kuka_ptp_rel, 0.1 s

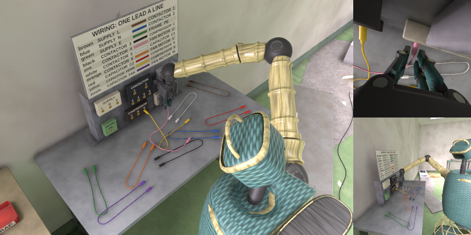R joints 130 36 45 102 -69 -60 46, 795 -195 75, 19 2 -98, 9 -100 0, 21. Torso joints 459. Base. Camera -189 483 1193, 55 -42 -72, -61 -79 0

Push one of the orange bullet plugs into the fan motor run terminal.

PTP_REL {A1 0.93, A2 0.27, A3 0.01, A4 0.41, A5 0.50, A6 -0.54, A7 -0.12}
